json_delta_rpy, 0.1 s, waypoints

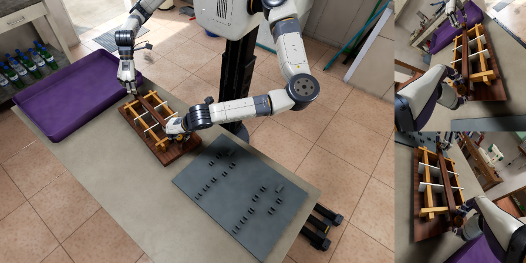R 472 -192 112, 0 -1 -100, 76 65 -1, 31, tips 15 24 124, 24 70 125, 6 70 125, -10 41 61, -21 39 57. L 534 159 112, 0 0 -100, -23 97 0, 32, tips 15 -23 124, 24 -69 125, 6 -71 125, -10 -41 60, -22 -40 54. Base. Camera 907 588 905, -44 -40 -80, -66 75 -1

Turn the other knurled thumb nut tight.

{"right": {"position": {"x": 1.0, "y": -0.4, "z": 1.0}, "rotation": {"roll": 0.7, "pitch": -0.3, "yaw": 32.3}, "thumb": {"thumb_x": 0.2, "thumb_y": 0.3, "thumb_z": 0.1}, "index": {"index_x": -0.1, "index_y": -0.5, "index_z": 0.0}, "middle": {"middle_x": -0.3, "middle_y": 0.9, "middle_z": 0.1}, "ring": {"ring_x": -0.1, "ring_y": -0.7, "ring_z": 3.5}, "little": {"little_x": 0.4, "little_y": 0.1, "little_z": 1.1}}, "left": {"position": {"x": 0.0, "y": -1.0, "z": 0.0}, "rotation": {"roll": -0.4, "pitch": -0.1, "yaw": 32.0}, "grip": 0.34, "thumb": {"thumb_x": 0.4, "thumb_y": 0.1, "thumb_z": 0.3}, "index": {"index_x": 0.0, "index_y": -0.1, "index_z": 0.7}, "middle": {"middle_x": 0.0, "middle_y": -0.1, "middle_z": 0.0}, "ring": {"ring_x": 0.0, "ring_y": 2.0, "ring_z": 4.0}, "little": {"little_x": 0.6, "little_y": -0.4, "little_z": 2.9}}, "base": {"forward": 0.0, "left": 0.1, "turn_left": 0.0}}
